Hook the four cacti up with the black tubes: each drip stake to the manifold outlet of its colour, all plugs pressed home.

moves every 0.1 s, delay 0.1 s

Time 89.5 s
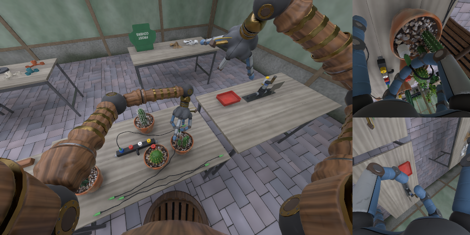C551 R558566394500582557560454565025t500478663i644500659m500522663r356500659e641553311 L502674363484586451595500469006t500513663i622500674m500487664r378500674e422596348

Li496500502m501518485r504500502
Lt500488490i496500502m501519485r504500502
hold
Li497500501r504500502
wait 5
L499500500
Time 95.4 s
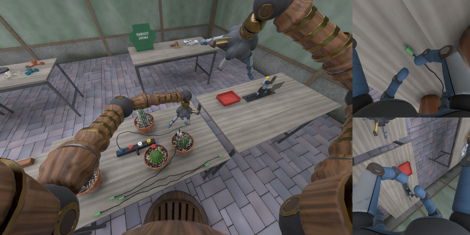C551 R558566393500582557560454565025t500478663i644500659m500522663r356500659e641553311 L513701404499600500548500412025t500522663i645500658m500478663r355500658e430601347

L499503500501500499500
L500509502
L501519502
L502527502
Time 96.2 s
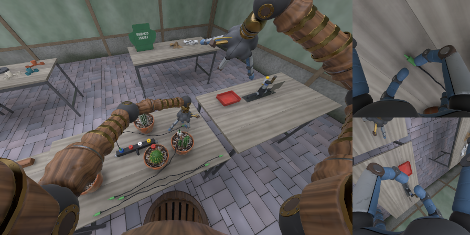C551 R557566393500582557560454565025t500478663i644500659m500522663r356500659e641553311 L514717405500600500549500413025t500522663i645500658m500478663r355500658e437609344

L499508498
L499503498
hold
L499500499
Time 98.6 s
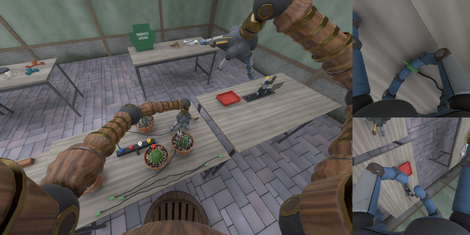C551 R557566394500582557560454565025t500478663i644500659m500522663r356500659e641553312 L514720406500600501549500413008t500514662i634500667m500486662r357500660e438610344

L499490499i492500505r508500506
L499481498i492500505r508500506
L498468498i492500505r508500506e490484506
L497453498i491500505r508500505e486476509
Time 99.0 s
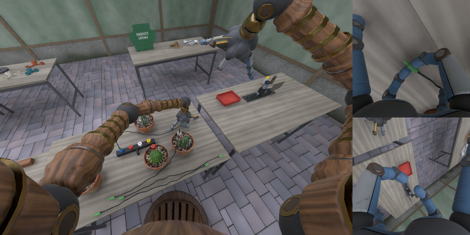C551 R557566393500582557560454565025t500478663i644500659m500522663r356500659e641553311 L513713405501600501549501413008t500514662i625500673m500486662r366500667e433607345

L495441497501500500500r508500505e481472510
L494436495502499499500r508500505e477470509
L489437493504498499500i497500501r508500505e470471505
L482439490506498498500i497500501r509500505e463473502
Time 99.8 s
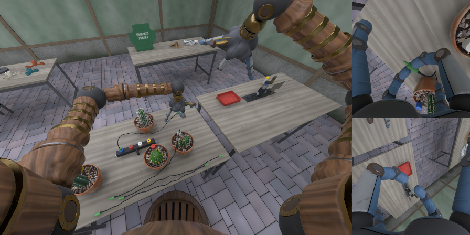C551 R557566393500582557560454565025t500478663i644500659m500522663r356500659e641553311 L498666398507597524553517417008t500514662i616500677m500486662r382500676e396584345

L449474474516498497500e436493470
L446479473514498498500e438495465
L444483474511498499500e442494462
L442486475509498501500e448491461
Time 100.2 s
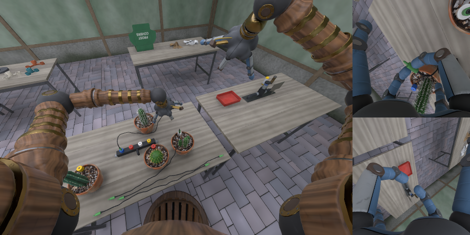C551 R558566394500582557560454565025t500478663i644500659m500522663r356500659e642553311 L476656388510589545556532424008t500514662i616500677m500486662r382500676e369581330

L441488476506498502500e453489459
L441488478503498504500e457485459
L441488480501498505500e461480459
L440488484498498505500e465475459
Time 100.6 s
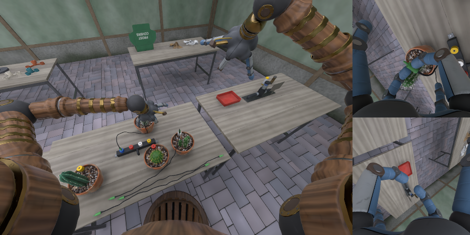C551 R558567394500582557560454565025t500478663i644500659m500522663r356500659e642554312 L450651379505586551556540428008t500514662i616500677m500486662r382500676e349575310

L439489490494499505500e472470462
L440488498490499505500e479465469
Re499499501 L443486510485498504500e489464482
L452487524481498502500e502469502
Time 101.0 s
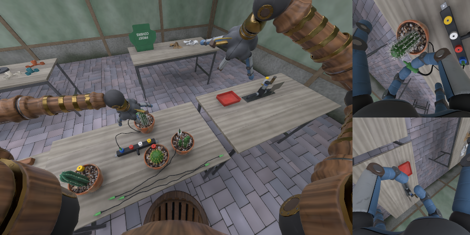C551 R558566394500582557560454565025t500478663i644500659m500522663r356500659e642553312 L424646378498592539555533424008t500514662i616500677m500486662r382500676e339561296

L464489536479498500500e514479522
L479492544479497498500e524490538
L494498546482496498500e532503548
L511508545487495499500e539512553
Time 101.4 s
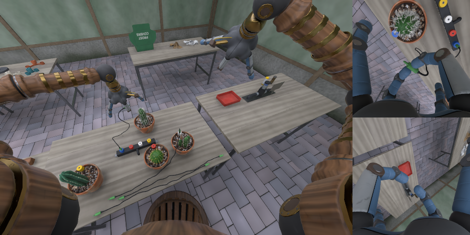C551 R558566394500582557560454565025t500478663i644500659m500522663r356500659e642553312 L413643395500600509559508419008t500514662i616500677m500486662r382500676e347555308

L523515542491494499500e544516553
L529519533496495500500e539517542
L527518524499497501500e532515531
L519512515
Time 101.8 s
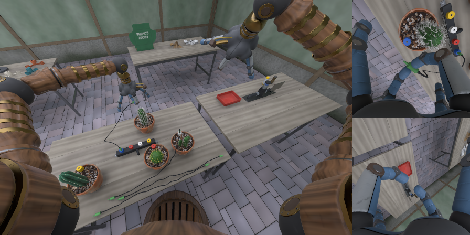C551 R558566393500582557560454565025t500478663i644500659m500522663r356500659e642553311 L423651410501600499564499423008t500514662i616500677m500486662r382500676e362561325

L512507508
L505503502
hold
hold
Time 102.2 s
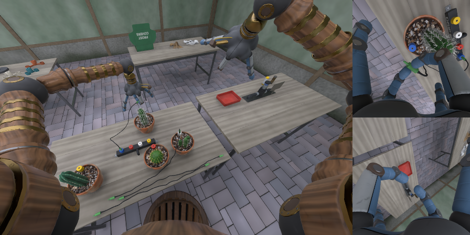C551 R558566393500582557560454565025t500478663i644500659m500522663r356500659e642553311 L426653412500600500564500423008t500514662i616500677m500486662r382500676e365563328

L500500499
hold
hold
hold
L505507504
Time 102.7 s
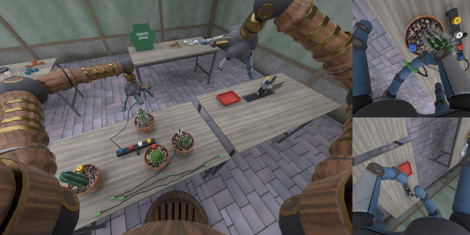C551 R558566394500582557560454565025t500478663i644500659m500522663r356500659e642553311 L426653412500600500564500423008t500514662i616500677m500486662r382500676e365563328

L509518508
L509533508e516521511
L506544505e515526509
L503546502e513527507
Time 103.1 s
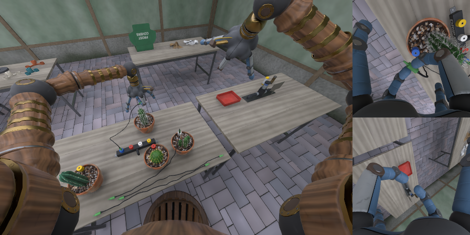C551 R558567394500582557560454565025t500478663i644500659m500522663r356500659e642553311 L429664416500600500564500423008t500514662i616500677m500486662r382500676e371572332

L501541500e511524505
L500529499
L500519499
L501512499
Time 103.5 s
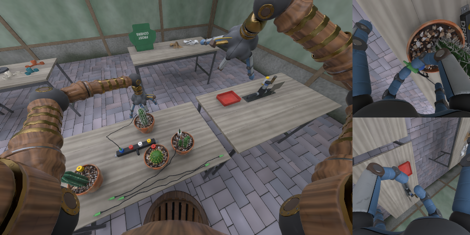C551 R558566393500582557560454565025t500478663i644500659m500522663r356500659e642553311 L430680416500600500564500423008t500514662i616500677m500486662r382500676e373579333

L501509499
L500508499
L499509498
L498507497
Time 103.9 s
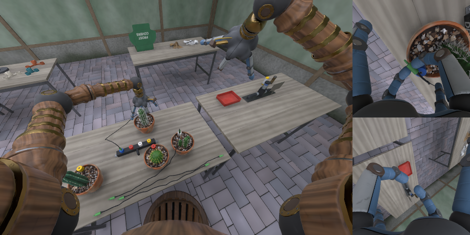C551 R558566394500582557560454565025t500478663i644500659m500522663r356500659e642553311 L430684417500600500564500423007t500514662i616500677m501486661r382500676e374582333

L497504497
L498501497t500494496m499509494r502500500
Lm499510494
Lt500493495m498511493r502500500
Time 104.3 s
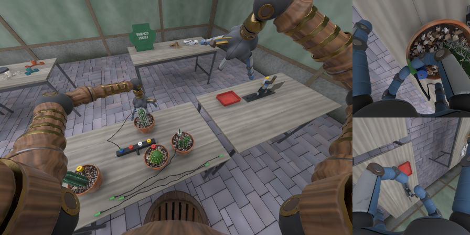C551 R558566393500582557560454565025t500478663i644500659m500522663r356500659e642553311 L430686416500600500564500423008t500514662i616500677m501486661r384500677e374583333

L499500498
hold
Lt500492494i501500499m498513490r498500500
Lt500486489i503500499m499521482r496500499
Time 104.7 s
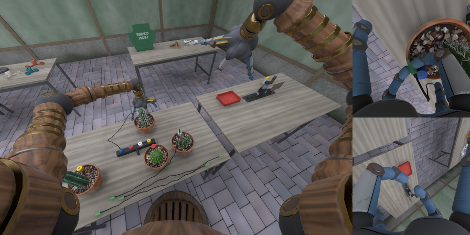C551 R558566393500582557560454565025t500478663i644500659m500522663r356500659e642553311 L429686416500600500564500423007t500513662i616500677m501486662r385500677e374583333

Lt500483486i502500499m499525478r498500499
Li501500500r501500500
L500499499i498500501
L500497499m499526477r502500501
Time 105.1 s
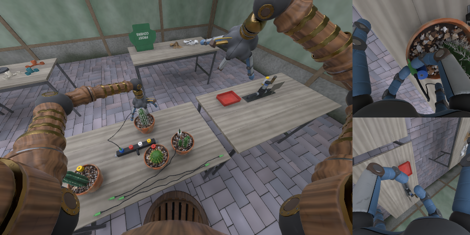C551 R558566394500582557560454565025t500478663i644500659m500522663r356500659e642553311 L429686416500600500564500423007t500513662i618500676m501486662r383500676e374583333

L501493500
L501485500500498501500
L500478499498496502500e506488506
L497477496493492504500e515484513
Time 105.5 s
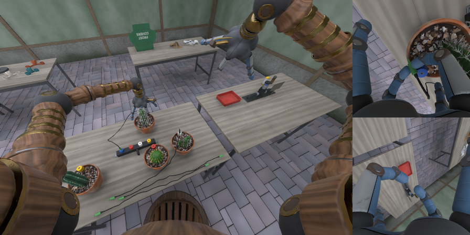C551 R558566393500582557560454565025t500478663i644500659m500522663r356500659e642553311 L430682416499600500566500425007t500513662i616500677m500486662r384500677e374579333

L495480494488487506500e524489517
L493487493485484509500
L492494492484483512500
L493499492486484512500
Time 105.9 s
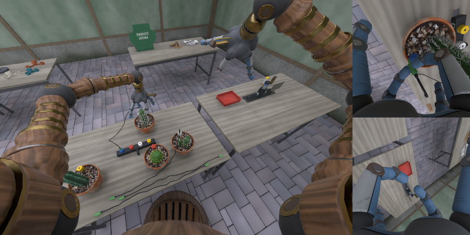C551 R558566394500582557560454565025t500478663i644500659m500522663r356500659e642553311 L427675413491598481580496440007t500513662i616500677m500486662r384500677e385576341

L494502493488486511500
L495504494492491508500
L497504496495495505500
hold
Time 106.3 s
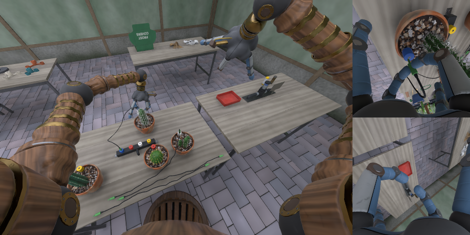C551 R558567393500582557560454565025t500478663i644500659m500522663r356500659e642553311 L424676410483592464590499455007t500513662i616500677m501486662r384500677e395579345

hold
hold
hold
L500499498500500501500
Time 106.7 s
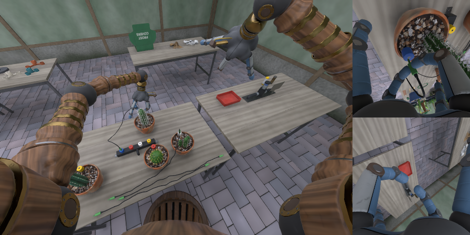C551 R558566393500582557560454565025t500478663i644500659m500522663r356500659e642553311 L424677410482591463590500456007t500513662i616500677m501486662r384500677e396579345

hold
L500500498499500501500
L499502498494500503500
L500502497490500504500
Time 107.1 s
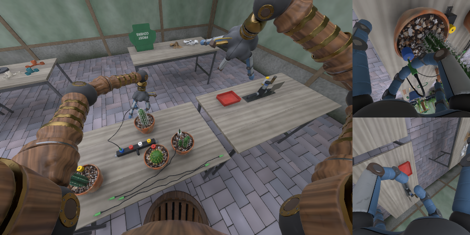C551 R558566393500582557560454565025t500478663i644500659m500522663r356500659e642553311 L424677410481590461590500456007t500513662i616500677m500486662r384500677e400581346

L502501498493500503500
L501500498
L499500498
L498501497
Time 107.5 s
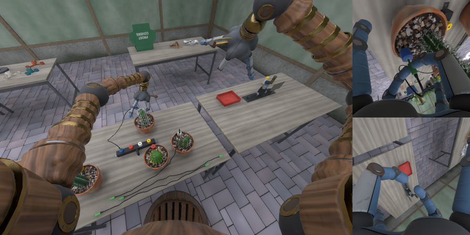C551 R558567393500582557560454565025t500478663i644500659m500522663r356500659e641553310 L424678409478586453590500456007t500513662i616500677m500486662r384500677e406583348

L499503498
L500504499
L500503499
L500502499
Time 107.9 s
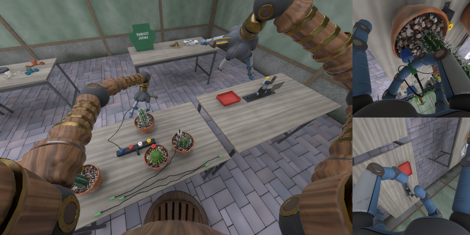C551 R558566393500582557560454565025t500478663i644500659m500522663r356500659e642553311 L424679410478586453590500457007t500513662i616500677m500486662r384500677e407584348

L500502499
hold
hold
hold
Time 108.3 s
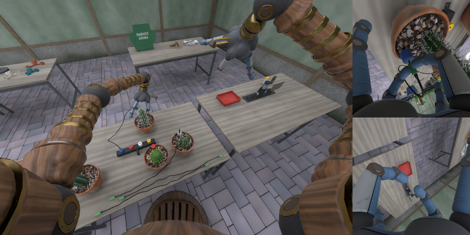C551 R558566394500582557560454565025t500478663i644500659m500522663r356500659e642553311 L424679410478586453590500457007t500513662i616500677m500486662r384500677e408584348

hold
hold
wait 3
L500502499
L500504499
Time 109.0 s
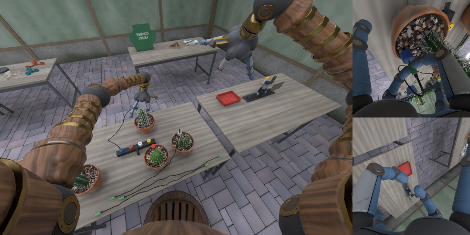C551 R558566394500582557560454565025t500478663i644500659m500522663r356500659e642553311 L424679410478586453590500457007t500513662i616500677m500486662r384500677e408584348

L500506499
L500507498
L499506498
L499505498
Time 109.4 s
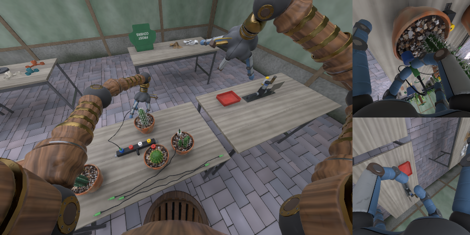C551 R558567394500582557560454565025t500478663i644500659m500522663r356500659e642553311 L424681410477586453590500457000t500508658i616500677m498493657r384500677e409586348

Lt500489492i499500500m502518485
hold
L500497498t500501506i530500480m502498506r470500480
Lm501499506
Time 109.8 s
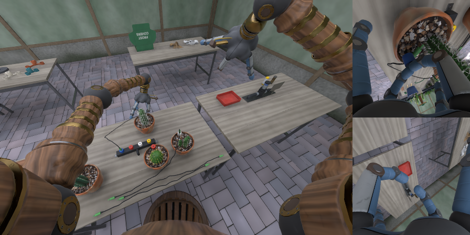C551 R558566393500582557560454565025t500478663i644500659m500522663r356500659e642553311 L424682410477586453590500456000t500507658i616500677m499494658r384500677e409586348

Lt500499503i525500483m501500504r475500483
Lt500497497i508500494m501505496r492500494
L499499498t500489491i497500503m501517486r502500502
Lt500485487i492500506m501523479r508500506
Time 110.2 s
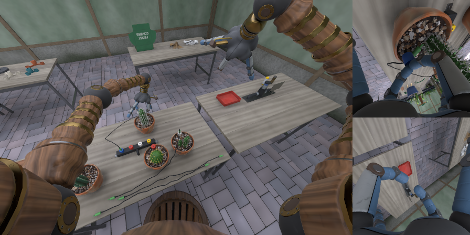C551 R558566393500582557560454565025t500478663i644500659m500522663r356500659e642553311 L424682410478586454590500456000t500508662i645500658m499492662r355500658e409586348

Lt500489492i492500506m501516487r508500506
L500499498t500494495i492500506m501509492r508500506
Lt500499498i492500505m501503497r508500505
Lt500501499i494500504m501501498r505500504
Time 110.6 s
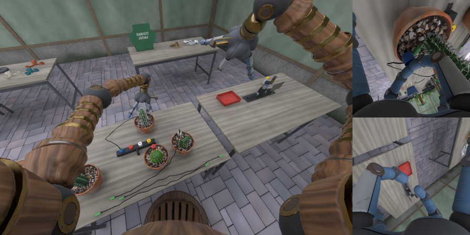C551 R558566393500582557560454565025t500478663i644500659m500522663r356500659e642553311 L424682410478586454590500456000t500507662i636500665m499493661r364500665e409586348

L500498498t500506500i503500498m501495500r497500498
Lt500512501i512500492m501488501r489500492
Lt500513501i514500490m501486502r487500490
L499497498t500509501m500489502r492500494
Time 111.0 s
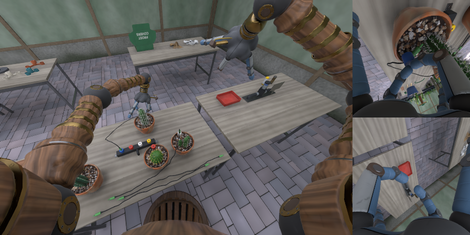C551 R558566393500582557560454565025t500478663i644500659m500522663r356500659e642553311 L424681410478586454590500456010t500516662i640500663m500486661r361500663e409586348

L499496498t500503500m500495501r495500496
L499494498
L500492498t500499500
L500490499m500501500
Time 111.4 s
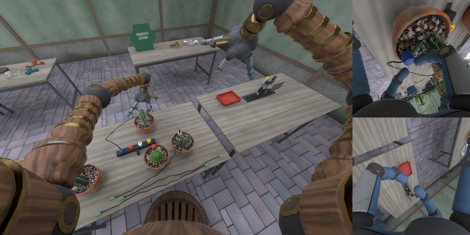C551 R558566393500582557560454565025t500478663i644500659m500522663r356500659e642553311 L424680410477586454590500456023t500522662i645500658m500479663r354500658e407584348

L499490498
L499491498t500499500
L499493498m500501500
L500495498
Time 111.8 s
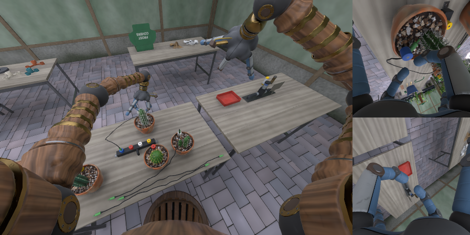C551 R558566393500582557560454565025t500478663i644500659m500522663r356500659e642553311 L424676410477586454590500456021t500521663i645500658m500479663r354500657e406583348

L500497498
hold
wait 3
L500499498
hold
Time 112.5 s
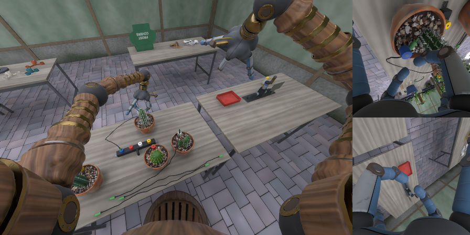C551 R558566393500582557560454565025t500478663i644500659m500522663r356500659e642553311 L424675410478586454590500456020t500520662i645500658m500480662r354500657e406582348

hold
L496498501502501499500t500502500m500498500
L490497505504504497500
L480496512508508494500
L471497518513511492500e468490490
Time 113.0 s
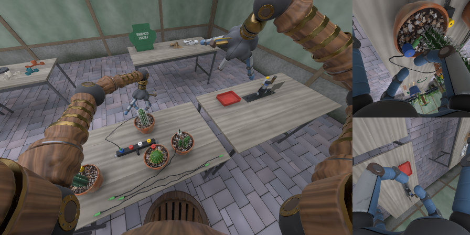C551 R558567393500582557560454565025t500478663i644500659m500522663r356500659e642553311 L420675413479589460587499451024t500522663i645500658m500478662r354500657e400580346

L465500514517514491500e451488482
L464504506519518490500e440491473
L465507496518521490500
L467510488517524491500
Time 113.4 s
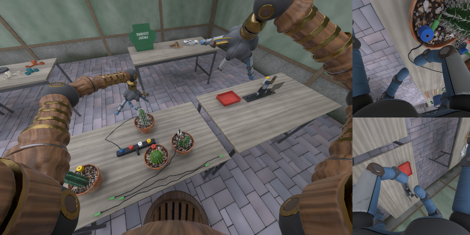C551 R558567393500582557560454565025t500478663i644500659m500522663r356500659e642553311 L405677418485598489571503430024t500522663i645500658m500478663r354500657e374576334

L469515486510525491500
L472520489501525491500e479516480
L479525493497523493500e494519491
L487528497499520494500e499521494
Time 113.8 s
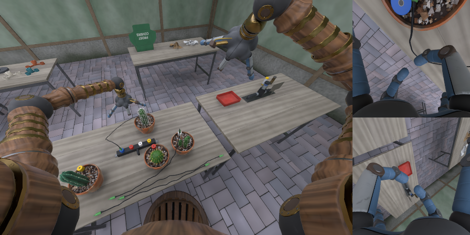C551 R558566394500582557560454565025t500478663i644500659m500522663r356500659e642553312 L394685415496600499541501409024t500522663i645500658m500478663r354500657e361581323

L494524497500513496500
L498515498501506498500
L500507498
hold
